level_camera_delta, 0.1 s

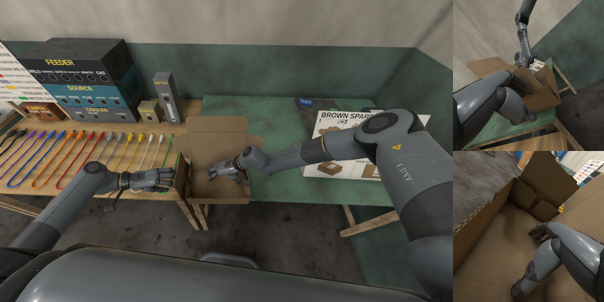R -6 669 345, 1 100 1, -98 1 21, 96, tips 16 -15 119, 30 111 120, 6 115 118, -19 114 117. L -228 598 278, 52 84 14, -82 54 -20, 40, tips 18 -26 124, 26 -80 126, 6 -86 124, -17 -93 121. Base. Camera 1461, 0 79 61, 100 0 0

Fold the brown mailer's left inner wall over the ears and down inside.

R503515499498500497499t501509503i500495502m500500501r500500500 L519494509499512503520t499517500i501497500m500505500r501509500 B500500500
